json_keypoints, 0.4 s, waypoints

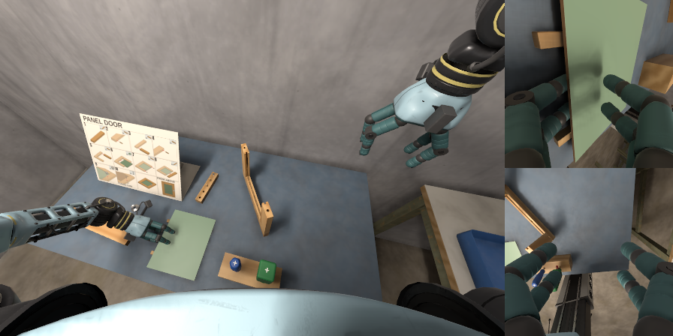R 359 -268 449, 0 0 -100, -34 -94 0, 68, tips 19 -42 131, 19 42 131, -19 42 131, -19 -42 131. L 298 317 28, -16 -69 -71, -16 -69 71, 30, tips 19 23 131, 19 -23 131, -19 -23 131, -19 23 131. Base. Head 0 55. Camera 125 0 720, 57 0 -82, 0 -100 0
{"right": {"points": [358.8, -267.8, 569.2, 374.3, -226.5, 449.3, 344.2, -309.2, 449.2], "thumb": [18.7, -41.9, 130.7], "index": [18.6, 42.2, 131.2], "middle": [-18.6, 42.2, 131.1], "ring": [-18.6, -41.9, 130.9]}, "left": {"points": [317.9, 399.5, 113.4, 294.3, 299.8, 46.2, 302.1, 334.4, 10.8], "thumb": [18.5, 23.0, 130.9], "index": [18.6, -23.3, 130.9], "middle": [-18.6, -23.3, 131.0], "ring": [-18.6, 22.7, 131.1]}, "base": [0.0, 0.0, 0.000], "head": [-0.002, 0.961]}

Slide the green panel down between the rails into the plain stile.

{"right": {"points": [358.7, -267.8, 569.3, 374.2, -226.2, 449.4, 344.1, -309.2, 449.2], "thumb": [18.7, -42.3, 130.6], "index": [18.6, 42.8, 131.1], "middle": [-18.6, 42.6, 131.0], "ring": [-18.6, -42.4, 130.9]}, "left": {"points": [314.6, 385.4, 113.9, 290.9, 285.4, 46.9, 298.9, 320.3, 11.2], "thumb": [18.5, 23.3, 130.6], "index": [18.6, -23.5, 131.3], "middle": [-18.6, -23.4, 131.0], "ring": [-18.6, 23.1, 131.2]}, "head": [0.001, 0.961]}
